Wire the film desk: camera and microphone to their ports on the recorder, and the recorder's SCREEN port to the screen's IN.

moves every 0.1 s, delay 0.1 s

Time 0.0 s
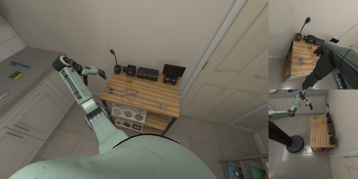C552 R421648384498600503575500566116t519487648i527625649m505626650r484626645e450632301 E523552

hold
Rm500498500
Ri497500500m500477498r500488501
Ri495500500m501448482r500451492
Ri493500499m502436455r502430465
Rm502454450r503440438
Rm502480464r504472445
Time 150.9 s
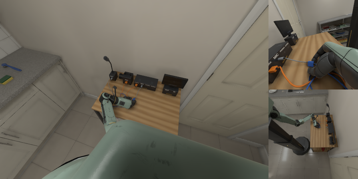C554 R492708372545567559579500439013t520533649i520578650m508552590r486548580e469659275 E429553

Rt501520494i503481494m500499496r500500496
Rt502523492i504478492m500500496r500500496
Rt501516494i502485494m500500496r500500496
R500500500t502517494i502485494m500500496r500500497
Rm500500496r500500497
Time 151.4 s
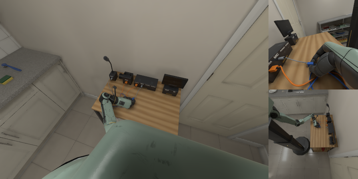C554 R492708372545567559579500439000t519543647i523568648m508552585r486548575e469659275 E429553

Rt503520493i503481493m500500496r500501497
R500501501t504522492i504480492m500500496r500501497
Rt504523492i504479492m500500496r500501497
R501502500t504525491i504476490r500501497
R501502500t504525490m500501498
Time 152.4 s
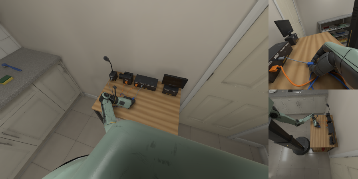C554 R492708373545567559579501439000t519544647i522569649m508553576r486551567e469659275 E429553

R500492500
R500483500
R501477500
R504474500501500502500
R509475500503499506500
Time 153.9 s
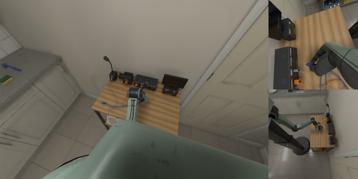C554 R514688375488554583553574459000t518544647i522568649m508553576r486551567e488666260 E429553

R527507506510497524500
R527509507510497524500
R527512509510498524500
R526515510510498524500
R524516512509498520500
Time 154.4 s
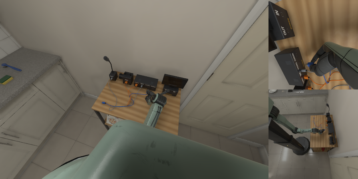C554 R528691380465525590513597478000t518544647i522568649m508553576r486551567e499665260 E429553

R521518514506498514500
R515517513503499508500
R508513509
R502508505
R500503503
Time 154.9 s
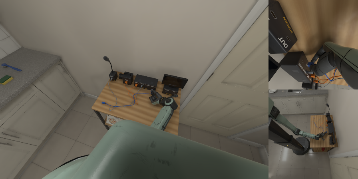C554 R537698386459506591490599490000t518544647i522568649m508553576r486551567e509660266 E429553

R500502501
hold
hold
hold
R500502502497502500500
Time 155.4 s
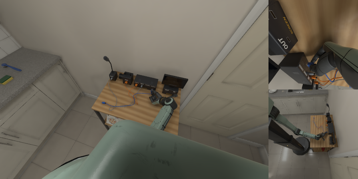C554 R538699387459506591491599489000t518544647i522568649m508553576r486551567e509660267 E429553

R501504505495504500500
R501503506496503500500
R502503506497502500500
R502501506
R502500506
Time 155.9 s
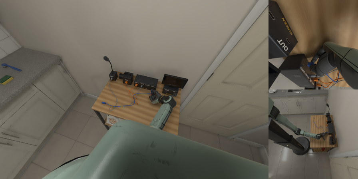C554 R539701389463512592490598483000t517544647i522568649m508553576r486551567e510659270 E429553

R502500505
R501500504499501501500
R501500504499501503500t506526490i505474489m500501499r500501500
R501499504499500504500
R501499504499500503500
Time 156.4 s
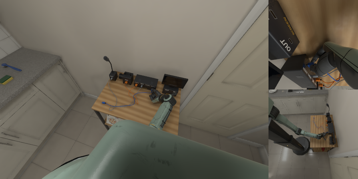C554 R540701392464512593488598482000t516545647i522568649m508553576r486551567e511657273 E429553

hold
R500499503
hold
hold
R500499505499500502500
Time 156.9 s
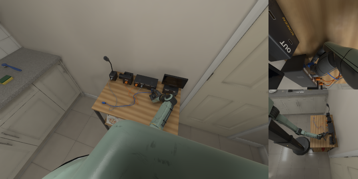C554 R540701392464512592485597481000t516545647i522568649m508554575r486552567e512657273 E429553

R501499507498501505500
R501498508498501505500
R501498509498501504500t510525490
R502498510499500503500
R502499511500500502500
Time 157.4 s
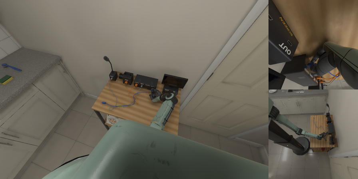C554 R540701394464513592478595478000t515545647i522569649m508554575r486552567e514655276 E429553

R502498512
R501499510t508525490
hold
R500499510
hold
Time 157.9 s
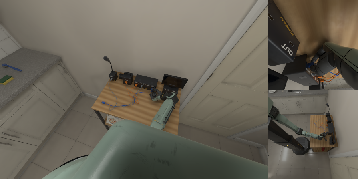C554 R541700395463513592476595478000t514546646i522569649m508554575r486552567e516654279 E429553

hold
R498500503503500494500
R497500498505499488500
R497500498504499491500
R498500498
Rt506526489
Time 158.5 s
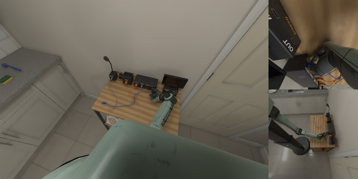C554 R540700393464512593487598482000t516545647i522569649m508554575r486552567e512656273 E429553

hold
Rt504520493i504480492
Rt501507498i501493498
R499499499t500499500i499500500
R499498499i499501500
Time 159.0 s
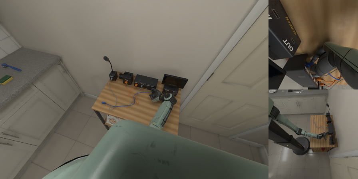C554 R540700393464512593487598482000t516544647i523569650m508554575r486552567e512657273 E429553

R500497498t500501500i500499500
R502497496t500501500i500499500
R504498495t501498500i500500499
R506498492t500496500i499501499
R508498490t500497500i500501499
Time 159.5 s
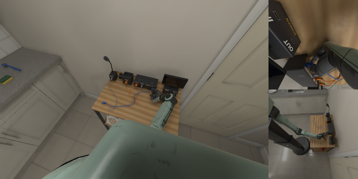C554 R541699392464512592487598482001t516543647i521572650m508554575r486552567e512657273 E429553

R510498488i500500499
R510496487500499499500t501498500i500501500m500500501r500499501
R507491486t502496500i500504500m500499506r500498506
R501485484502498498500t502495501i499504501m500499505
R491482483506492492500t502496501m500499509r500499506
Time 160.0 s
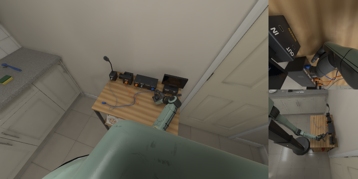C554 R545697385463512592488598482007t517539647i521574649m508554577r486551569e512658269 E429553

R481481484511486486500m499500505r500499506
R471482486514482483500m499501505r500499506
R463483488515479481500m500500503
R459485489516479480500m500500503
R458487490516479480500r500500501
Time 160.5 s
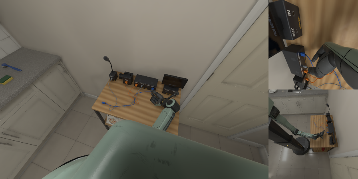C554 R533687377442508581517598503012t519535648i520577650m508553586r487549579e505664259 E429553

R456489491516479480500m500500502
R454491492516479480500m500500502
R452493493515479480500
R452495494515479481500
R451498495515479481500
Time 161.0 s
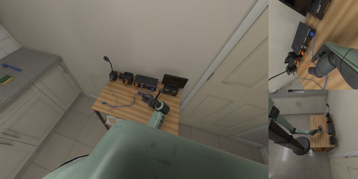C554 R506681371419516556545579542011t519535648i520577650m508553589r486549580e494667250 E429553

R450500495516480481500
R449501495516480481500
R448504495515480480500
R448507495515480480500
R446510495515479481500
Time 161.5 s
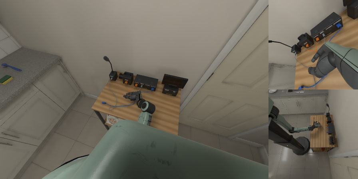C554 R478682367412537529544543579011t519535648i520577650m508553590r486549580e488669244 E429553

R446514496515480481500
R448517497514481482500
R454518497512483484500
R462519497510487487500
R471520498506493493500
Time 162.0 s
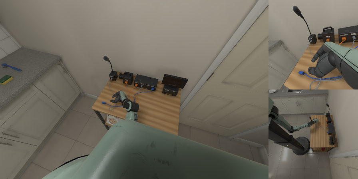C554 R450692364423563511519507598011t519535648i520577650m508553590r486549580e485669242 E429553

R479520499502497498500
R488516500i500501500
R494511500
R498506500
R499502500
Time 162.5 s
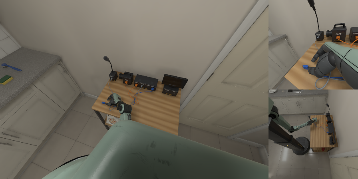C554 R439701363426567509512500599012t519535648i521578650m508553590r486549580e484669242 E429553

hold
hold
R495502501
R490505501
R486508501
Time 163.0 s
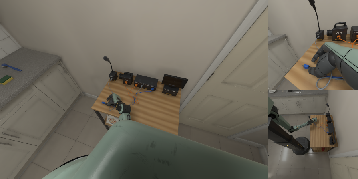C554 R437702364426567509512500599012t519535648i521578650m508553590r486549580e483669242 E429553

R484510501
R487510501
R492508501t501501500i500498500
R496505501
Rt501507499i501492498m500500498r500500498
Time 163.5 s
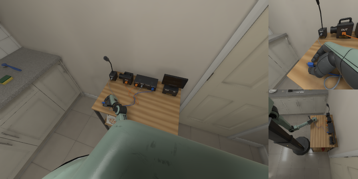C554 R431707364426567509512501599011t519535648i521577650m508553590r486549580e483669243 E429553

Rt500502500i500498500m500499500r500499500
Rt500504499i500496499m500500499r500500499
Rt500498501i500502501m500500501r500500501
R500501500t500501501i500499501
Rt500506498i501494498m500500499r500500499
Rt500501500i500499500m500500501r500500501
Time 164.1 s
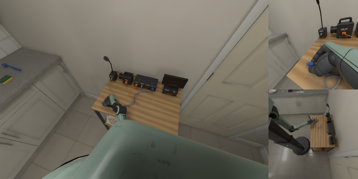C554 R431707364426567509512500599005t520539649i521573650m508552589r486548579e483669243 E429553

Rt499500500
Rt500500501i500500501m500500501r500500501
Rt501505499i501494499m500500497r500500497
Rt500501500i500499500m499500500r500500499
hold
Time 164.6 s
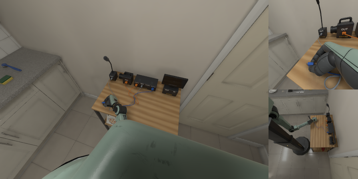C554 R431707364426567509512500599001t520542648i522570650m508553588r486548578e483669244 E429553

R500501500t501510497i502490497m500500499r500501500
Rt502522493i504478492m501500496r500500497
R499501500t502525491i504476490
R499497500t502519493i503482492m500500496r500500497
R500491500t502520493i503480492m500500496r500500497
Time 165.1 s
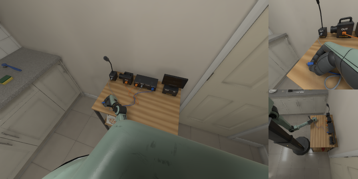C554 R431707365426567509512500599000t519544648i522568650m508552586r487548576e483669244 E429553

R500483500m500500496r500500497
R501477500t503521492i502479491m500500496r500501497
R503475499m500500496r500501497
R507474500500501501500t504524491i504476490r500501497
R519475501498503504500t505525490i505475489m500500497r500501497
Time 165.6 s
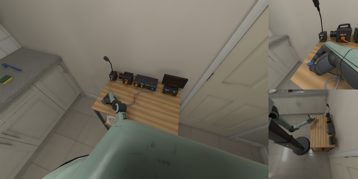C554 R432697364426567509513500599000t519544648i522568650m508553579r486550571e483669243 E429553

R532476502495506506500m500501497r500501497
R544481502493508508500t505527489i505473488r500501498
R552488503493509510500r500501498
R556494503493509510500
R557497503493509510500
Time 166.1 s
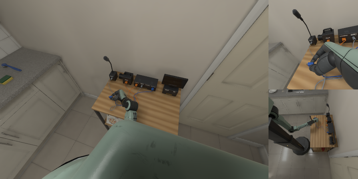C554 R454686366419557514526513596000t519544648i523568650m508554576r486551567e485669243 E429553

R557500503493508509500
R557502503493508508500
R557502503494508508500
R556502503495507507500
R551501502495506505500
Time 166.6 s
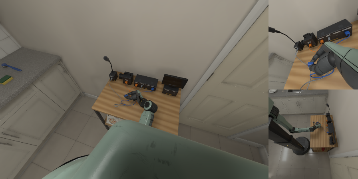C554 R485686367413544521537529588000t519544648i523568650m508554576r486551567e490668248 E429553

R544499502496504504500
R535499502498502502500t506527489
R527498502
R518497501
R511498500
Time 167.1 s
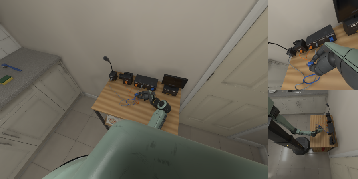C554 R505685368412540524539535585000t519544648i523568650m508554576r486551567e498666255 E429553

R505499500
hold
R500500500
hold
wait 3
Re500505501
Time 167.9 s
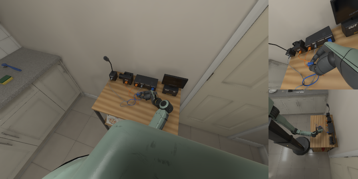C554 R508684368412541524539535585000t519544648i523568650m508554576r486551567e500666256 E429553

R500499500e501510502
Re501513502
Rt507527489e502514503
Re502516503
Re503518504
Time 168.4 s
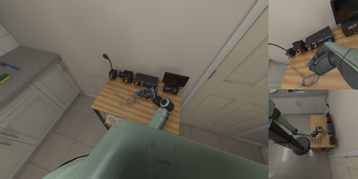C554 R508678368412541524540535585000t520544648i523568650m508554576r486551567e500664257 E429553

Re503518505
Re503518505
Re503517505
R500500500e503515505
Re503513504
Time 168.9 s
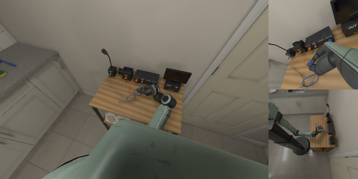C554 R508667368412541524540535585000t520544648i523568650m508554576r486551567e502664259 E429553

Re502511504
R500501500
Re501504502
R500500500
hold
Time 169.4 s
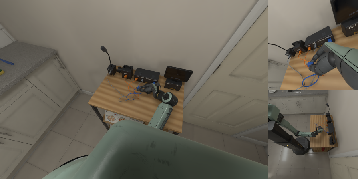C554 R508662368412541524540535585000t520544648i523568650m508554576r486551567e503664260 E429553

hold
hold
R505500501
R512500501
R522499503498502502500
R530497506497504505500
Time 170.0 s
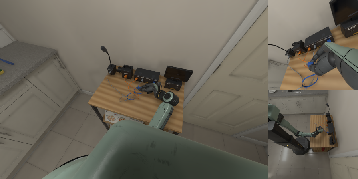C554 R510662369412541524539535585000t520544648i523568650m508554576r486551567e504663261 E429553

R539492510494508509500
R546489513490513513500
R550486514487517516500
R552486513485519518500
R550488510485520520500
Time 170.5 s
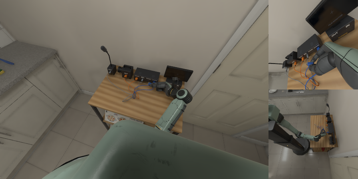C554 R532657375411526536545556570000t520544648i523568650m508554576r486551567e516657269 E429553

R547492507485520520500
R543497502485520520500
R540501497484521520500
R537507492484521520500
R534513488485520520500
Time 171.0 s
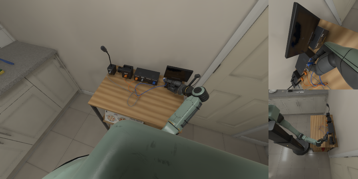C554 R559653379424508564535588532000t520544648i523568650m508554576r486551567e529649274 E429553

R525514489488516516500
R512508494494508508500
hold
hold
hold
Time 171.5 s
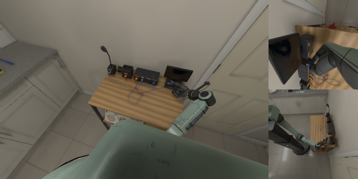C554 R570658375439503579518598510000t520544648i523568650m508554576r486551567e532648272 E429553

hold
hold
hold
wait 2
Rt507528488
hold
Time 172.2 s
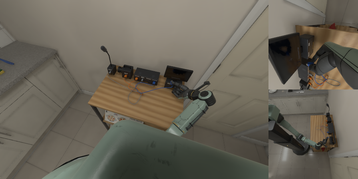C554 R570657375439504579518598510000t520544648i523568650m508554576r486551567e532649272 E429553

hold
hold
hold
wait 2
R499500500
R498500501 B500500498
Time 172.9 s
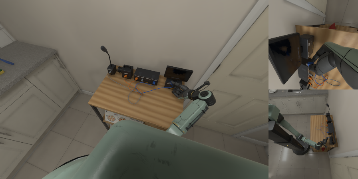C554 R570657375439504579518598510000t521544648i523569650m508554576r486551567e532649272 E429553

R497500501 B500500495
R497500501500499500500 B500500492
R496500502 B500500489
R493499503500499500500 B500500487
R490500504500498500500 B500500485
